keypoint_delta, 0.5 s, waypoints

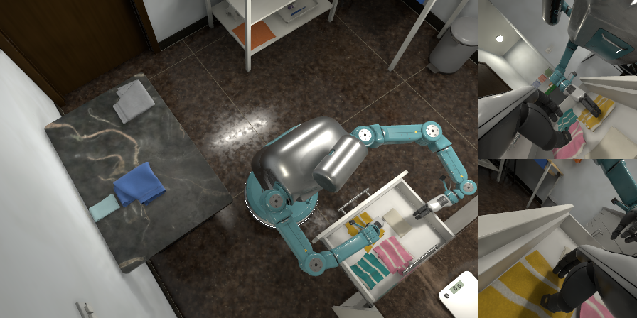R 588 1757 332, 0 100 0, 81 0 59, 45, tips 15 16 125, 21 75 125, 4 76 125. L 771 1627 368, -42 87 -27, 74 50 46, 30, tips 15 -24 124, 21 -69 125, 4 -70 125. Base. Camera 2409, -3 93 37, 100 3 0

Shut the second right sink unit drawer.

R500477499488501492513500510t500493500i500509500m500508500 L500500500497498498503502502t500500500i500500500m500500500 B500500500
